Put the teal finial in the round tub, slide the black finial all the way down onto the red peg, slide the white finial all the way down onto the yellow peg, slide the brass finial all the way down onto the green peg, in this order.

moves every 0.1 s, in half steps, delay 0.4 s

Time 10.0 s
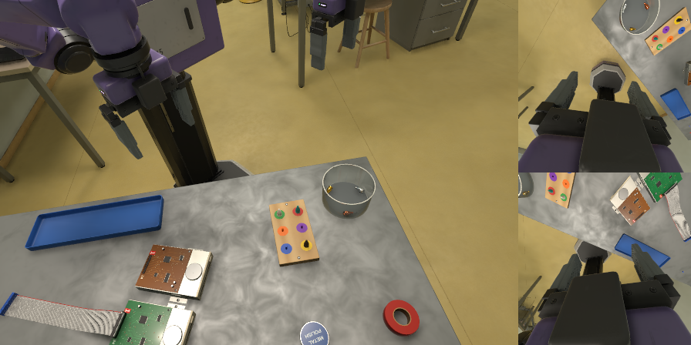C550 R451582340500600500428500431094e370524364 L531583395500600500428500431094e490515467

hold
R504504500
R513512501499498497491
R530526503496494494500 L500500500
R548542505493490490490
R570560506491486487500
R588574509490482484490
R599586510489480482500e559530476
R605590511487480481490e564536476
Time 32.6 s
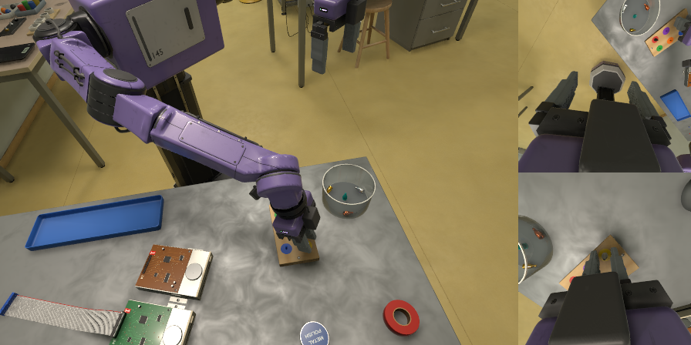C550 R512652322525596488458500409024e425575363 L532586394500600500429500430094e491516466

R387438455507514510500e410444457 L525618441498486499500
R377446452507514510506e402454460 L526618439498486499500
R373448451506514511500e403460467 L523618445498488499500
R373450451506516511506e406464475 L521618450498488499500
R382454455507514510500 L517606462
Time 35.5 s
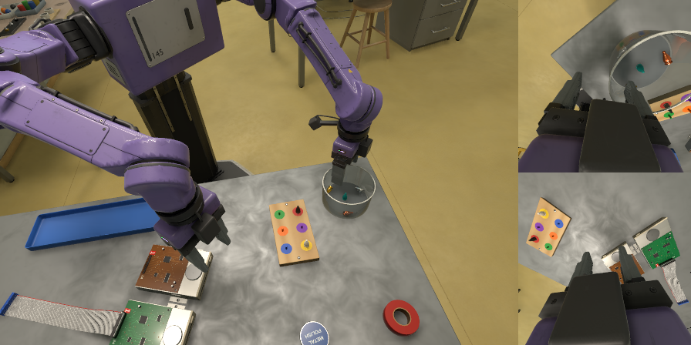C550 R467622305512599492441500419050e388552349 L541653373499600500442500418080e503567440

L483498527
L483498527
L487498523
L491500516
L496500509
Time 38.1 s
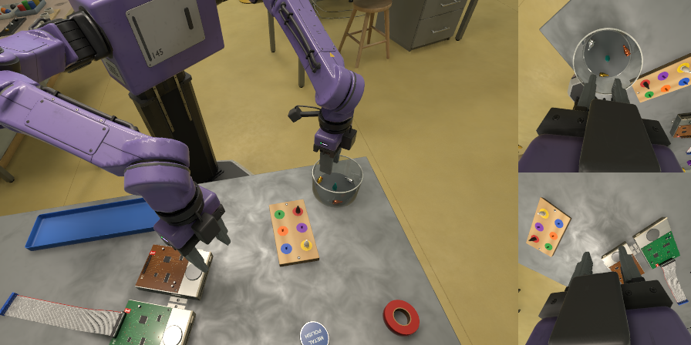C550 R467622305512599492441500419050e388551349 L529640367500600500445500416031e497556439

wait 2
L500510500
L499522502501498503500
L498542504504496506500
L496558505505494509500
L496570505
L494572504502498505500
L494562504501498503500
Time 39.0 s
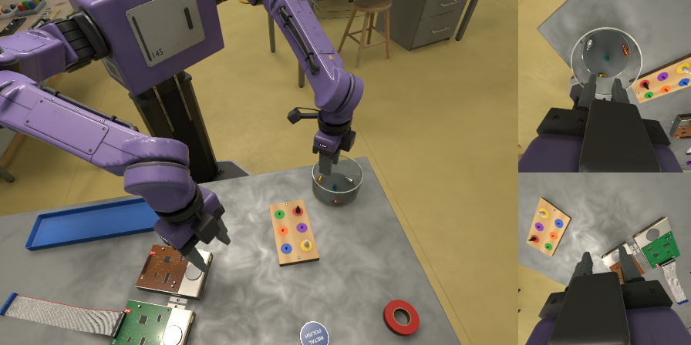C550 R467622305512599492441500419050e388551349 L529641366500600500445500416031e497558439

L494552504
L497536503
L497522503
L497512503
hold
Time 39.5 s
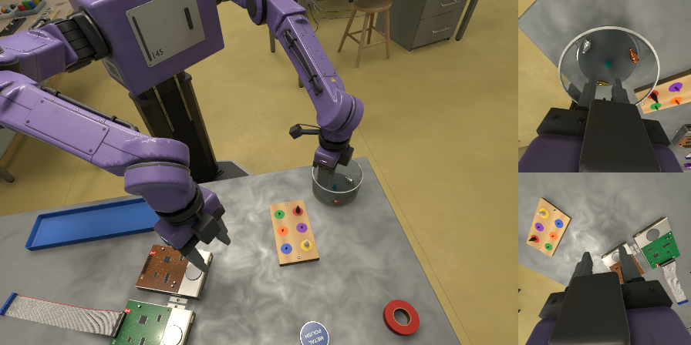C550 R467622305512599492441500419050e388551349 L528653367495600503448500415031e499569438

hold
hold
L500500500500500500469
hold
hold
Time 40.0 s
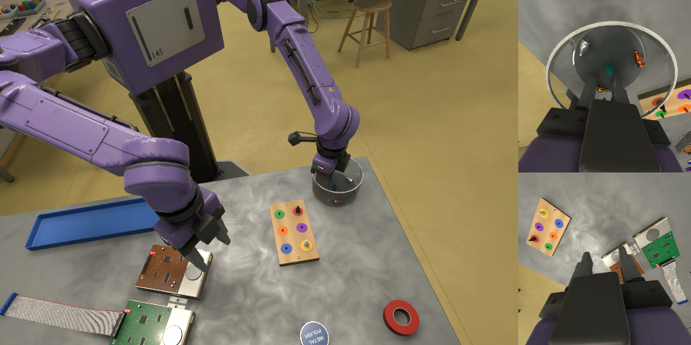C550 R467622305512599492441500419050e388551349 L527658368495600503448500415031e498572438

hold
hold
hold
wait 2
L500496500
L503488499
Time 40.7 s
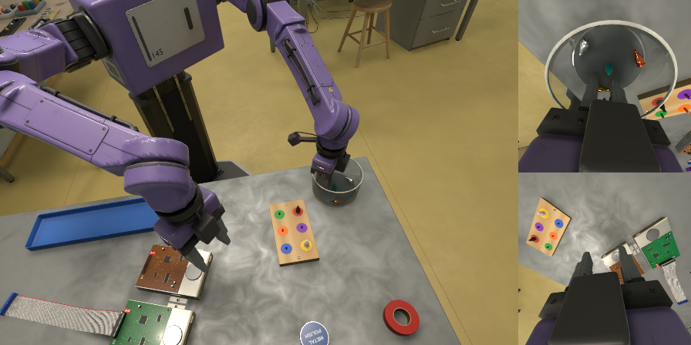C550 R467622305512599492441500419050e388551349 L527658368495600503448500415025e498572438

L506468496
L509446495
L505422494500502500500
L498406495500504500500
L478410495500512500500
L455424493499520497500e488426508
L423454491497530497500e486428511
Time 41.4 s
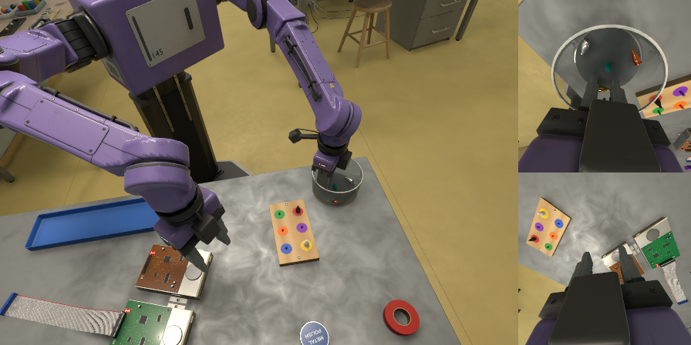C550 R467622305512599492441500419050e388551349 L528655367495600503448500415025e499570438

L399478489495538496500e489438510
L389496489495540496500e490454508
L395502489495538496500e487466505
L416504492497530497500e488480501
L441504495499528497500e497492503
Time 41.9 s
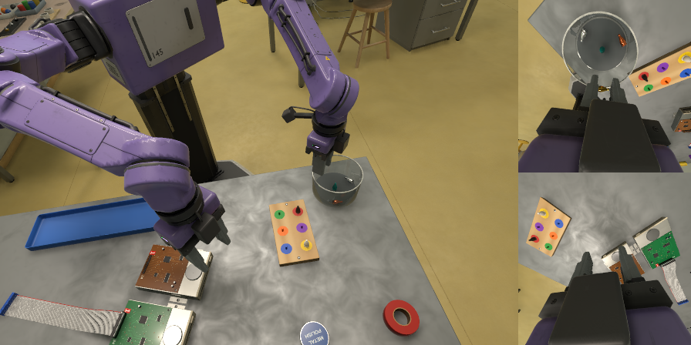C550 R467622305512599492441500419050e388552349 L523639366497600502440500420025e497557439

L466502498498546499500e512502503
L483502499500570500500
L494500499500590500500
L498500499500600500500
L500500500500602500500
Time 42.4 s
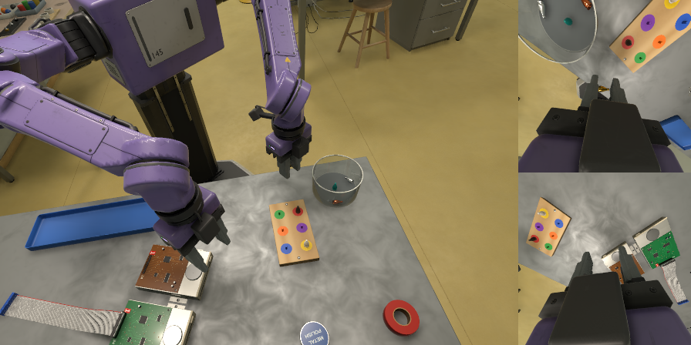C550 R467622305512599492441500419050e388552349 L504639364500600500423500436025e494550440

L500504500500598500500
L502526501503572499500
L501552503504542500500
L499572502507518499500
L499580502507506499500
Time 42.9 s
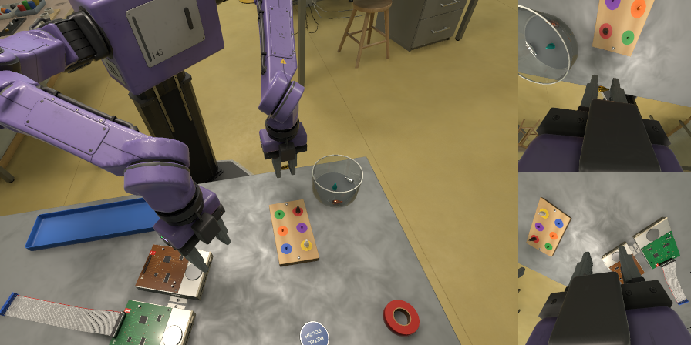C550 R467622305512599492441500419050e388552349 L502639364500600500401500489025e498552441

L499576502505500498500
L501568503505500498500
L502550501
L502536501
L500522500
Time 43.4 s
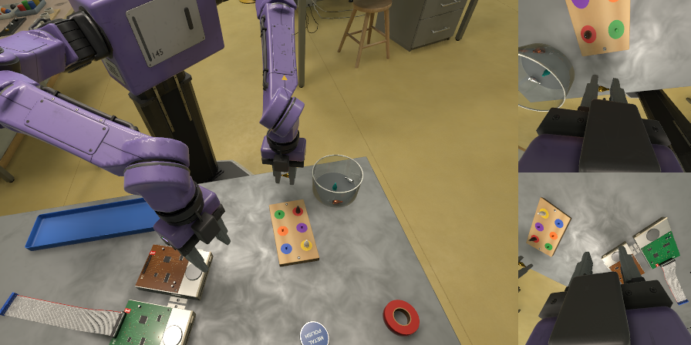C550 R467622305512599492441500419050e388552349 L502648364500600503402500521025e498560439

hold
hold
L500502500
hold
hold
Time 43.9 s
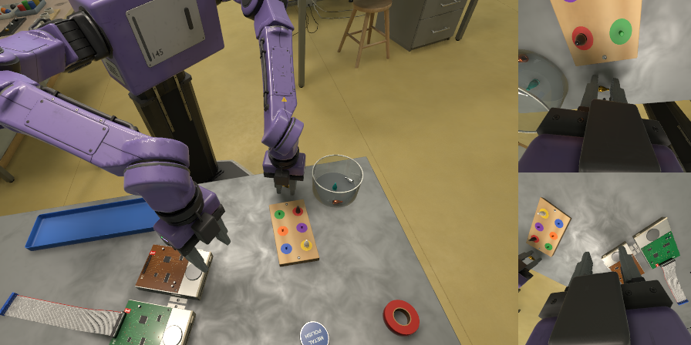C550 R467622305512599492441500419050e388552349 L502659364501600506402500521025e496568437

hold
L500500500500500500510
L500500500500500500509
hold
hold
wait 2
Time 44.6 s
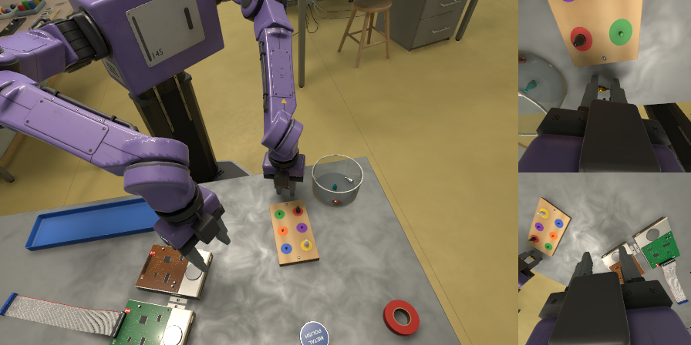C550 R467622305512599492441500419050e388552349 L502659364501600506402500521033e496569437

L500492500
L500482500
L501470503502504496500e505482502
L501464503503510493500
L502468505508520486500
L504478506511528481500
L503490508514534478500e477504487
